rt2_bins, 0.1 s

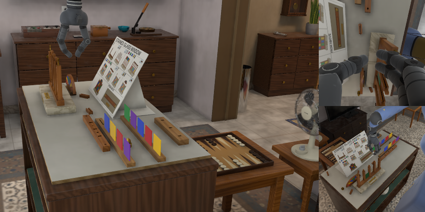R 621 -149 265, -6 0 -100, -100 -3 6, 15, tips 0 -19 177, 15 18 178, -15 18 179. Base. Camera 349 -1748 610, 36 87 -34, 93 -37 4

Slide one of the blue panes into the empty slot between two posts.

0 132 111 122 128 128 128 230 128 128 128 128 128 128 128 128 128 128 128 128
